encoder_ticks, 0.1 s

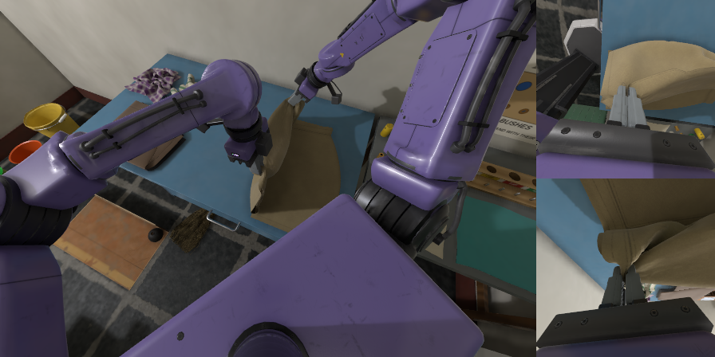R joints 157 24 -25 110 44 -27 -93, 514 -436 959, 49 15 -86, -50 86 -13, 9. L joints 97 -5 98 90 -40 -113 -16, 321 -157 1027, -12 -7 -99, 51 -86 0, 4. Torso joints 735. Base. Head -35 62. Camera 103 -37 1431, 38 -27 -88, -57 -82 0
3833,2319,1760,3301,2551,1741,992,9,3152,1989,3160,3077,1595,766,1870,4,735,0,0,2048,1649,2753

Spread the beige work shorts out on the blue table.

3838,2325,1754,3307,2549,1747,983,4,3140,1983,3165,3080,1590,766,1879,1,735,0,0,2048,1650,2753
